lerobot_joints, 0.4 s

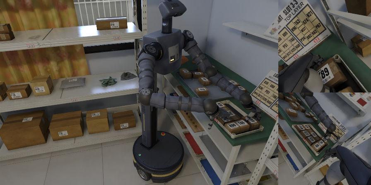R joints 55 49 -60 84 104 -61 -56, 558 -195 226, 3 13 -99, 23 96 14, 96, tips 15 -12 123, 21 106 124, 4 106 125, -13 107 122, -28 104 102. L joints 46 -1 -28 36 -16 -72 83, 677 199 46, -1 -3 -100, -55 -84 3, 79, tips 16 0 124, 21 -94 125, 4 -94 125, -13 -93 122, -27 -92 108. Torso joints 853. Base. Camera 807 -1077 940, -60 61 -52, 73 68 -4
{"right_j1.pos": 55.4, "right_j2.pos": 48.9, "right_j3.pos": -60.2, "right_j4.pos": 84.5, "right_j5.pos": 104.0, "right_j6.pos": -61.5, "right_j7.pos": -56.4, "right_grip.pos": 100, "right_thumb_x.pos": 15.0, "right_thumb_y.pos": -12.1, "right_thumb_z.pos": 123.0, "right_index_x.pos": 21.1, "right_index_y.pos": 105.7, "right_index_z.pos": 124.2, "right_middle_x.pos": 4.0, "right_middle_y.pos": 106.4, "right_middle_z.pos": 125.3, "right_ring_x.pos": -12.5, "right_ring_y.pos": 106.7, "right_ring_z.pos": 121.6, "right_little_x.pos": -28.2, "right_little_y.pos": 104.4, "right_little_z.pos": 102.2, "left_j1.pos": 46.1, "left_j2.pos": -1.0, "left_j3.pos": -27.9, "left_j4.pos": 36.4, "left_j5.pos": -16.1, "left_j6.pos": -72.1, "left_j7.pos": 82.9, "left_grip.pos": 82, "left_thumb_x.pos": 16.2, "left_thumb_y.pos": 0.4, "left_thumb_z.pos": 124.4, "left_index_x.pos": 21.2, "left_index_y.pos": -93.8, "left_index_z.pos": 125.3, "left_middle_x.pos": 3.8, "left_middle_y.pos": -93.6, "left_middle_z.pos": 125.1, "left_ring_x.pos": -12.7, "left_ring_y.pos": -92.8, "left_ring_z.pos": 121.6, "left_little_x.pos": -27.4, "left_little_y.pos": -92.0, "left_little_z.pos": 108.2, "t1.pos": 853.1, "forward.pos": 0.0, "left.pos": 0.0, "turn_left.pos": 0.0}

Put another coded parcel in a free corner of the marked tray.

{"right_j1.pos": 55.4, "right_j2.pos": 48.9, "right_j3.pos": -60.1, "right_j4.pos": 84.5, "right_j5.pos": 104.1, "right_j6.pos": -61.5, "right_j7.pos": -56.4, "right_grip.pos": 100, "right_thumb_x.pos": 14.9, "right_thumb_y.pos": -12.0, "right_thumb_z.pos": 123.1, "right_index_x.pos": 21.1, "right_index_y.pos": 105.6, "right_index_z.pos": 124.3, "right_middle_x.pos": 3.9, "right_middle_y.pos": 106.3, "right_middle_z.pos": 125.3, "right_ring_x.pos": -12.6, "right_ring_y.pos": 106.7, "right_ring_z.pos": 121.6, "right_little_x.pos": -28.2, "right_little_y.pos": 104.3, "right_little_z.pos": 102.2, "left_j1.pos": 48.1, "left_j2.pos": 0.2, "left_j3.pos": -22.6, "left_j4.pos": 37.1, "left_j5.pos": -8.8, "left_j6.pos": -75.4, "left_j7.pos": 76.0, "left_grip.pos": 87, "left_thumb_x.pos": 17.0, "left_thumb_y.pos": 5.2, "left_thumb_z.pos": 123.7, "left_index_x.pos": 21.2, "left_index_y.pos": -94.0, "left_index_z.pos": 125.3, "left_middle_x.pos": 4.3, "left_middle_y.pos": -93.4, "left_middle_z.pos": 125.0, "left_ring_x.pos": -12.6, "left_ring_y.pos": -92.1, "left_ring_z.pos": 121.6, "left_little_x.pos": -27.6, "left_little_y.pos": -92.9, "left_little_z.pos": 108.1, "t1.pos": 853.0, "forward.pos": 0.0, "left.pos": 0.0, "turn_left.pos": 0.0}
